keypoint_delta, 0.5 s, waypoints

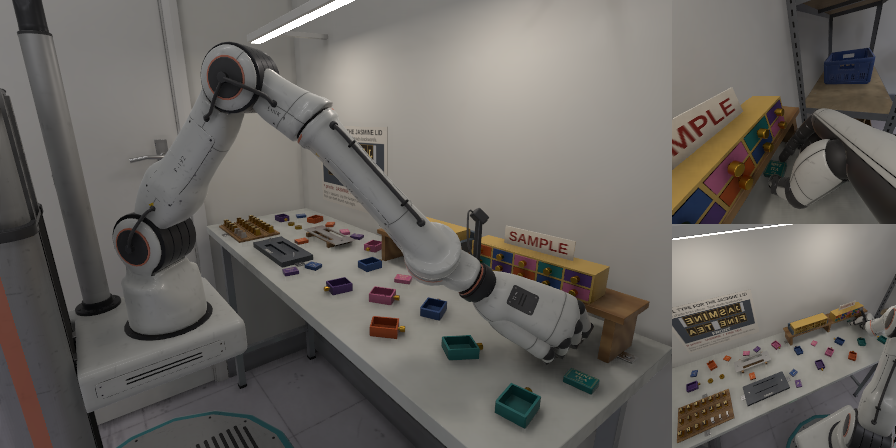R 379 387 598, 52 71 47, 67 0 -74, 13, tips 23 42 176, 22 90 178, 9 62 93, -14 58 83, -30 58 75. Base. Camera 405, -1 28 96, 100 4 0

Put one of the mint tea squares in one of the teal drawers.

R472500482508500490490500510t499504499i500496499m500500499r499502499l500501499
